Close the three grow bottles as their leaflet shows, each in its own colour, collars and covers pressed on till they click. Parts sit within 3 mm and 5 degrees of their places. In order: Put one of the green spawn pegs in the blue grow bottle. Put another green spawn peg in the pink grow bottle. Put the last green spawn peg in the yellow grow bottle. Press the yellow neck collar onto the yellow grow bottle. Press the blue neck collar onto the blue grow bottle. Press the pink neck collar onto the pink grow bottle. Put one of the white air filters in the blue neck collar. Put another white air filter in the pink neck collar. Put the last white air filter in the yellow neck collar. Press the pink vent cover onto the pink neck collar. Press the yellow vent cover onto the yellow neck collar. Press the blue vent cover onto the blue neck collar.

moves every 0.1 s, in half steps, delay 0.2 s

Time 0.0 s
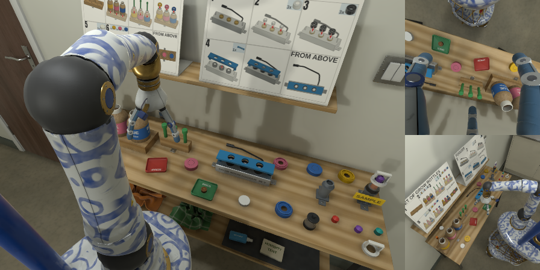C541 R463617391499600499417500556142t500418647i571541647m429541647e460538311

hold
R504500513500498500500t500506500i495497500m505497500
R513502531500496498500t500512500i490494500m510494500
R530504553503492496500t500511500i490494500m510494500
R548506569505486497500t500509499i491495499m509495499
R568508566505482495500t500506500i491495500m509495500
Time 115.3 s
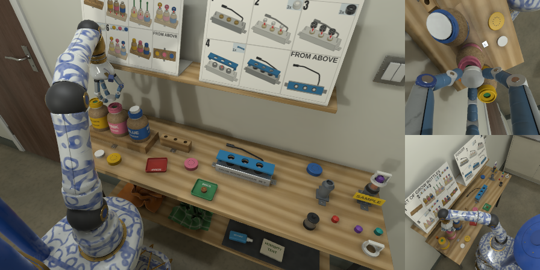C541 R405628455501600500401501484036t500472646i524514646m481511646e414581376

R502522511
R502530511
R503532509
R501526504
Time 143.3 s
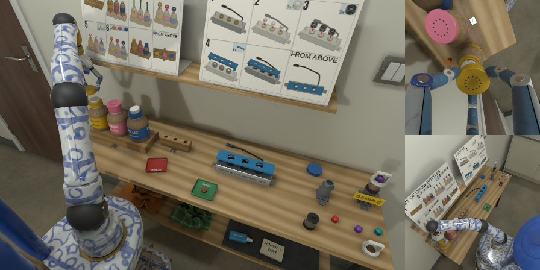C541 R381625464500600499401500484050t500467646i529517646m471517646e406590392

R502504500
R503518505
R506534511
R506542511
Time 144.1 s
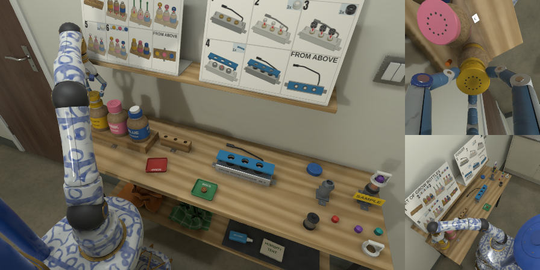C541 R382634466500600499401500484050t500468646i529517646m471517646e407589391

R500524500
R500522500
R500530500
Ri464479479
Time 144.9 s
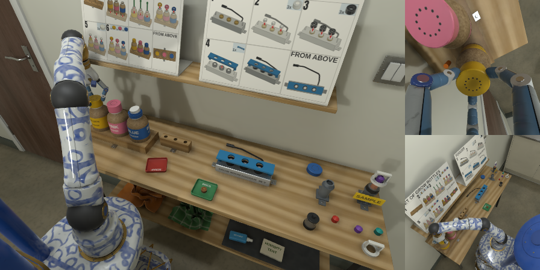C541 R382639466500600501401500484050t500468645i529517645m471517646e408588390

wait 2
R500506502t500515495i480488492m521488492
R500504502t500499500i499500500m501500500
Ri500500501m499500500
Rt500499500i500501500m499500500
Rt500499500i501501500m499500500
R500498500t500498500m498501500
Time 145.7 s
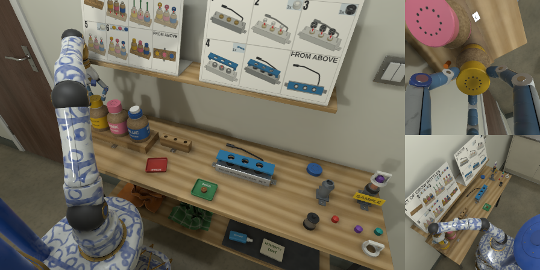C541 R382639466500600500401500484054t500466645i531518646m470518646e408589390

R500484500t500490500i507504500m492505500
R501468496t500486501i512507500m488506500
R502460486502502498500t500489501i510506501m491505501
R510458473504506499500i505503501
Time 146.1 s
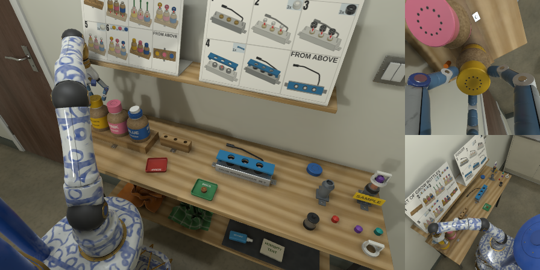C541 R382638466500600499401500484060t500462646i533519646m467519646e408589390

R529460460504514499500m498501500
R550464451502520500500t500499500
R565474450498524502500
R566484456496526501500
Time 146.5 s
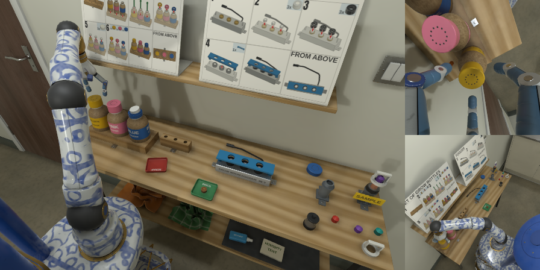C541 R385630462501600502401501489081t500452647i542525647m458524647e409585385

R556490469496522499500
R540494478496514499500
R522498489498508500500
hold
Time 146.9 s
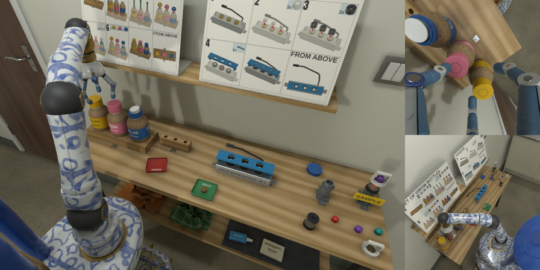C541 R398626452500600501400500506082t500451646i542525647m458524646e413580374

hold
hold
B500499500
B500496500
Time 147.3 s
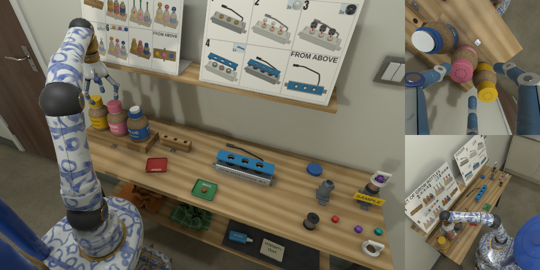C541 R401625451501600500401501510082t500451646i542525647m457524646e413580372

R500500498 B500490500
B500485500
B500479500
B500474500
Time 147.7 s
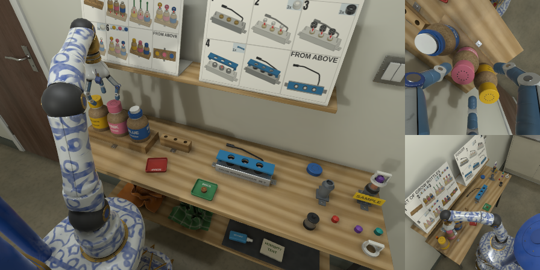C541 R403626450501600500400501510082t500451646i542525647m457524646e415580372

B500469500
B500464500
B500460500
B500455500
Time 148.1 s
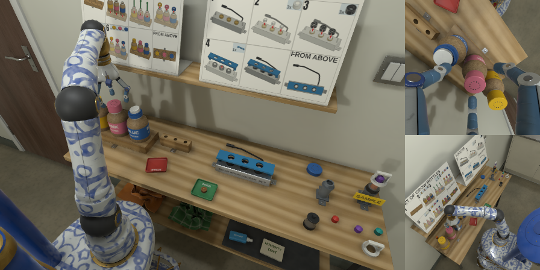C541 R414626446501600500400501510082t500451646i542525647m457524646e425580368

B500451500
B500447500
B500444499
B500441499
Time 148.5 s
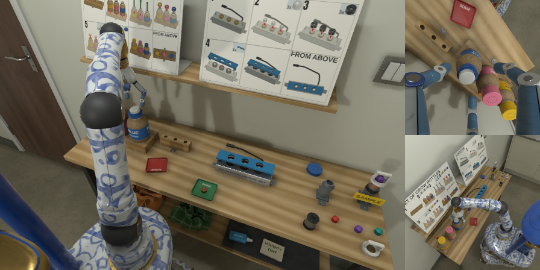C541 R432626439501600500400501510082t500451646i542525647m457524646e442580361

B500438500
B500434500
B500433500
B500433500
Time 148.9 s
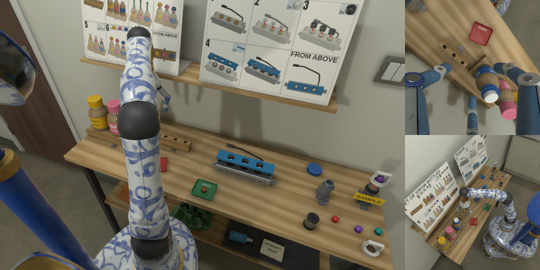C541 R455626430501600500401501510082t500451646i542525647m457524646e465580352

B500431500
B500429500
B500429500
B500430500
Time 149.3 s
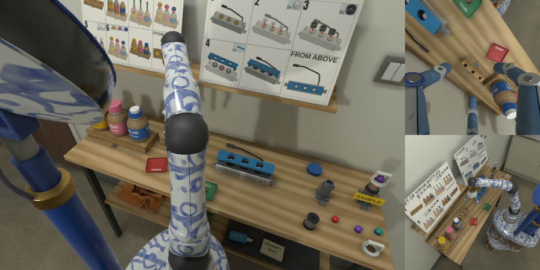C541 R482626419501600500401501510082t500451646i542525647m457524646e491580342

B500430500
B500431499
B500433499
B500435500
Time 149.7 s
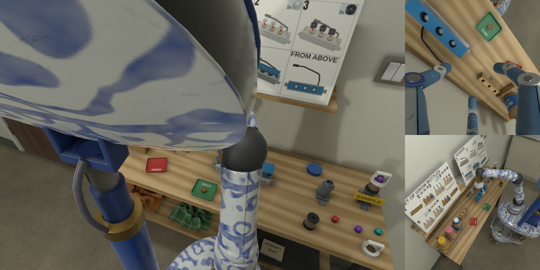C541 R510626409501600500401501510082t500451646i542525647m457524646e519580331

B500436500
B500439500
B501442500
B501446500
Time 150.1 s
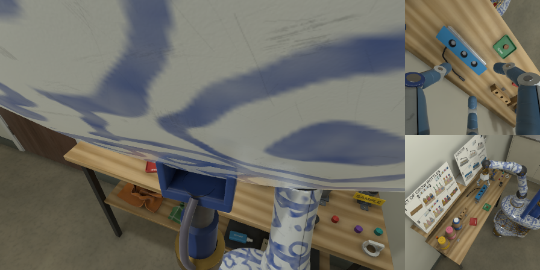C541 R535626399501600500401501510082t500451646i542525647m457524646e545580321

B500450500
B500453500
B500457500
B500463500
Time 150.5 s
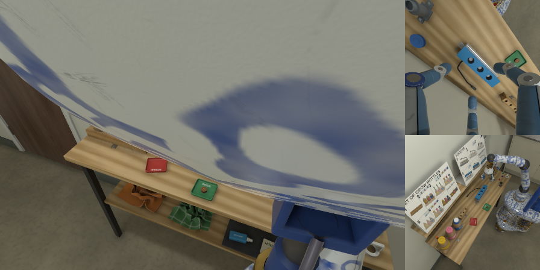C541 R556626391501600500401501510082t500451646i542525647m457524646e566580313

B500467500
B500471500
B500476500
B500482500
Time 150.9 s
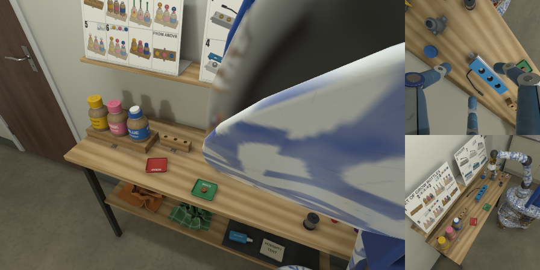C541 R570626385501600500401501510082t500451646i542525647m457524646e581580307

B500488500
B500493500
hold
hold
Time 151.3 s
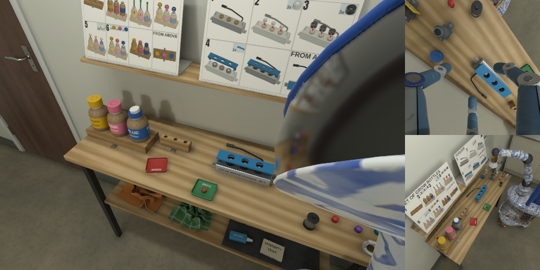C541 R577626383501600500401501510082t500451646i542525647m457524646e589580304

hold
hold
R514514500504502503500
R530532501506504503500
R549550500509508506500
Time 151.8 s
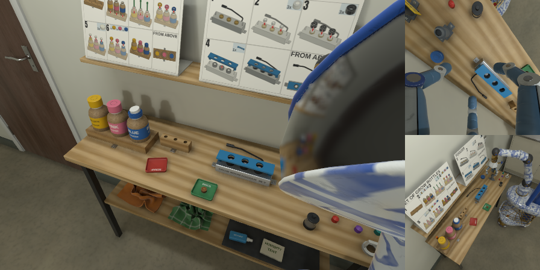C541 R577626383501600500401501510082t500451646i542525647m457524646e590580304

R560562504513510506500
R568570505513512506500
R571574510513512506500
R570572516511512508500
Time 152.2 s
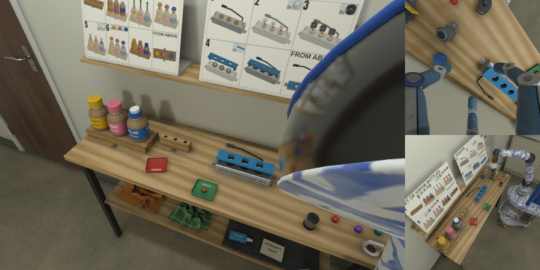C541 R586635383497600506401496515082t500451646i542525647m457524646e591578298

R569572521509512506500
R566572531506512503500
R558572542502512502500
R553570549496512499500
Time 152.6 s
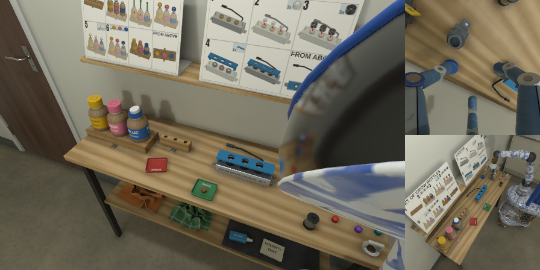C541 R600651387493599514403490523082t500451646i542525647m457524646e594578298

R546566552494512497500
R533550544496510497500
R523536532496508497500
R513518518
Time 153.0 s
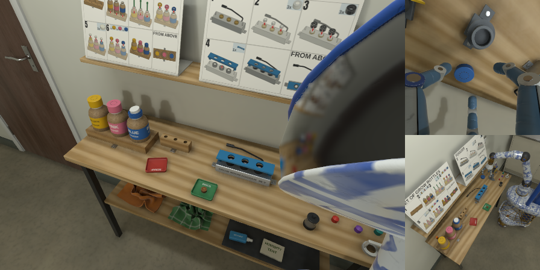C541 R611665396493599513406490532082t500451646i542525647m457524646e600583311

hold
hold
hold
R499512508498500500500
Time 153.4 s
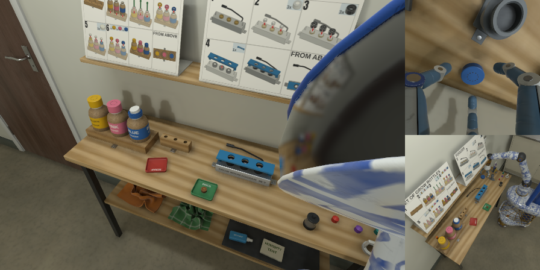C541 R615670401495599511407491535082t500451646i542525647m457524646e602586317

R498526514494500499500
R494538523488500496500
R492544527487500494500
R492540525489500494500
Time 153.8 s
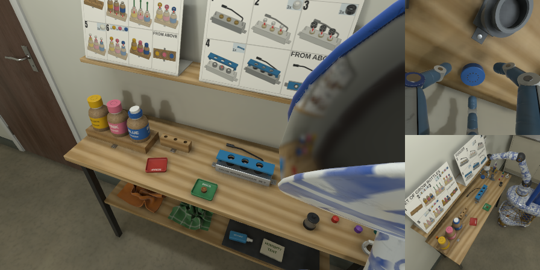C541 R615673402495599509407492535082t500451646i542525647m457524646e602588319

R493530517491500494500
R497516508
hold
R500500500
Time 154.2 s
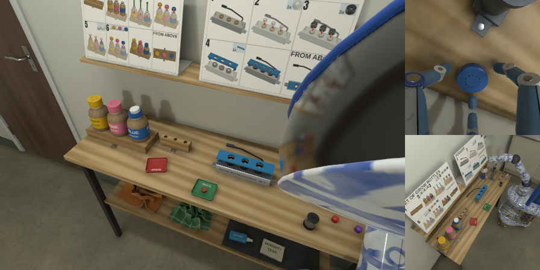C541 R613681406499600500406499535082t500451646i542525647m457524646e601594329

hold
Rt500503500i498498499m503499500
Rt500505500i496497499m504498500
Rt500505500i496497500m504498500
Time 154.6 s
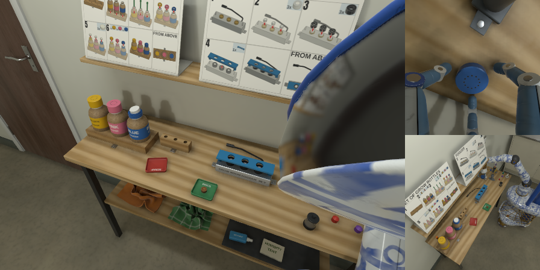C541 R613682407500600500407500535082t500451646i542525647m457524646e601595330

Rt500505500i496498500m504497500
Rt500505500i496498500m504497500
Rt500505500i496498500m504497500
Rt500505500i496498500m504498500
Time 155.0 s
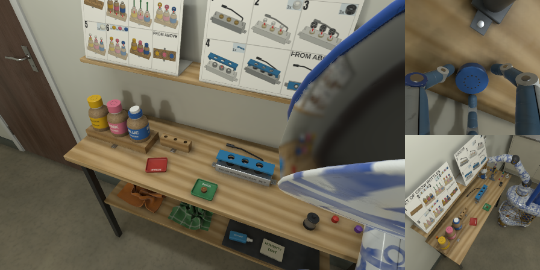C541 R613682407500600500407500535071t500457647i538522646m462522646e601595330

Rt500505500i496498500m504498500
Rt500505500i496498500m504498500
Rt500505500i496498500m504498500
Rt500505500i496498500m504498500
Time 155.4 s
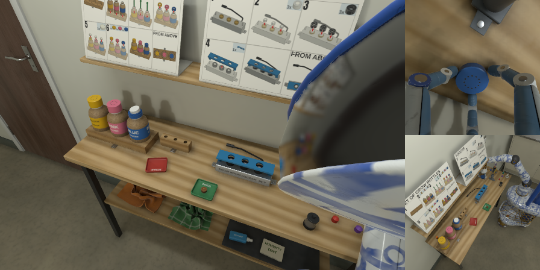C541 R613682407500600500407500535060t500463647i533519646m466519647e601595330

Rt500505500i496497500m504498500
Rt500506498i492495498m508495498
Rt500518493i477487490m523487490
Rt500528487i465480480m535480480
Rt500530485i463478477m537478477
R500496498t500529486i463479478m537479478
R505480493502500502500
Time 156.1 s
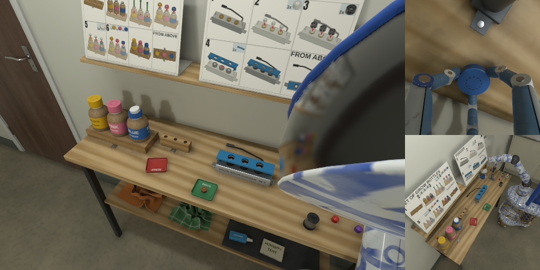C541 R613682407500600500407500535051t500469646i530517646m470517646e601595330

R508460485505498507500
R503438468508496511500
R496424453512492514500
R483418443512490512500
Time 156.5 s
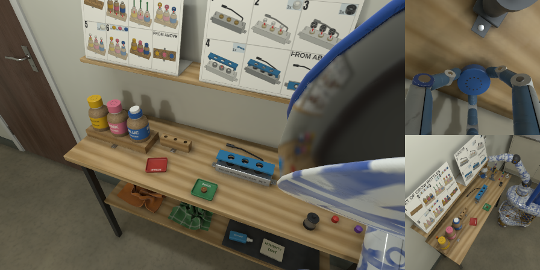C541 R614678405498600501406497535050t500470645i529518646m470517646e602593327

R471420443511490508500
R457424442508490503500
R450426445504490501500
R441424452501488496500
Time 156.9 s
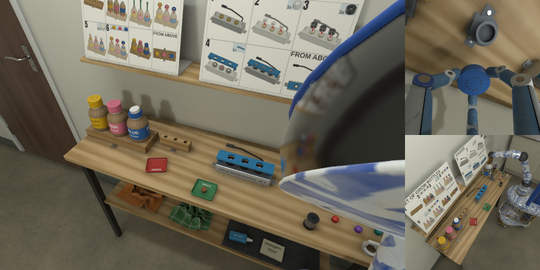C541 R610661395490599510405487528050t500470645i529518646m470517646e600583310

R435426461497488493500
R428426472493488493500
R426426482491488490500
R429426490487488490500
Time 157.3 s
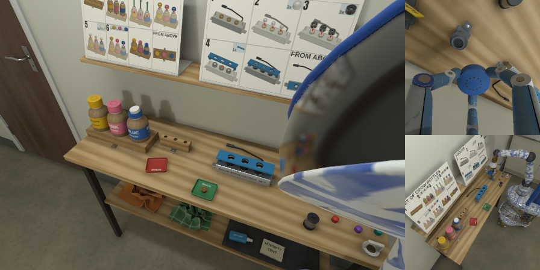C541 R599646385491599512403489521050t500470645i529518646m470517646e594578297

R432430495487488492500
R445444499489492494500
R462460500491494494500
R478478500
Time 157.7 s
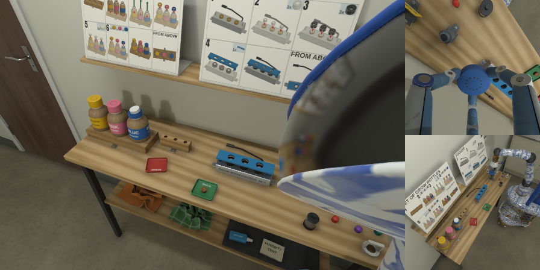C541 R584631382497600504401497513050t500470645i529518646m470517646e591578298

hold
hold
hold
B500501500
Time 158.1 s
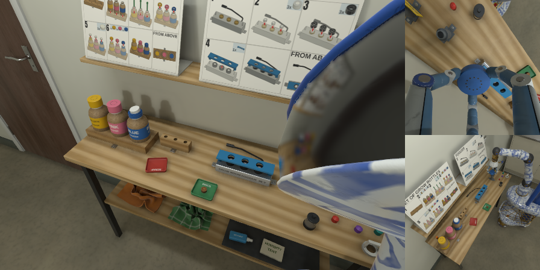C541 R579625382500600500401500510050t500470645i529518646m470517646e590579302

B500504500
Rt500528487m538480478 B500509500
B500514500
B500518500
B500523500
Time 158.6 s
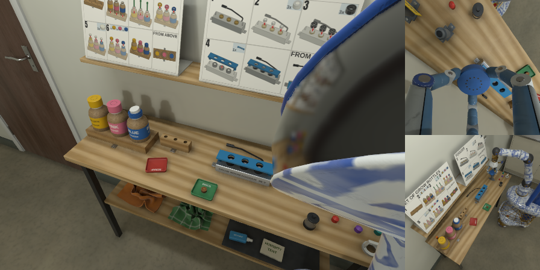C541 R578625382500600500401500510050t500470645i529518646m470517646e589579303

B500528500
B500532500
B500535500
B500539499
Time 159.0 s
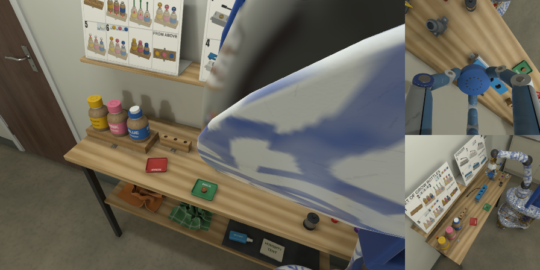C541 R569625386500600500401500510050t500470645i530517646m471518646e580579307

B500544499
B500547500
B500549500
B500551500
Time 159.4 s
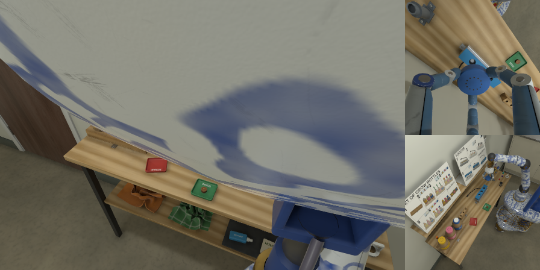C541 R554625392500600500401500510050t500470645i530517646m471518646e565579312

B500554499
B500556499
B500557500
B499558500
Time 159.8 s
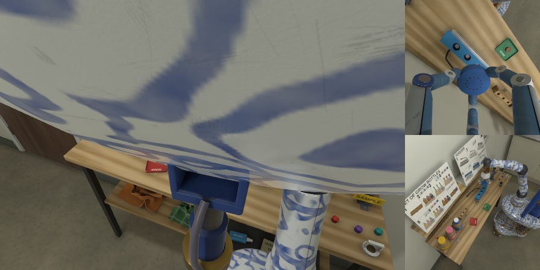C541 R534625399500600500401500510050t500470645i530517646m471518646e545579320

B499558500
B500558500
B500558500
Ri462480478 B500556499
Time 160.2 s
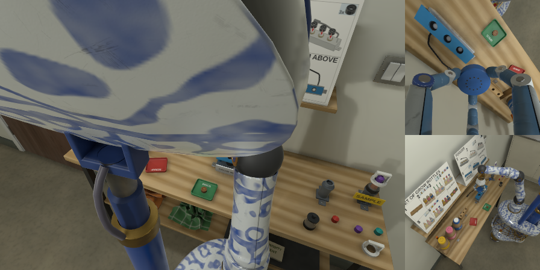C541 R512625408500600500401500510050t500470645i530517646m471518646e523579329

B500555499
B500553500
B500552500
B500550500
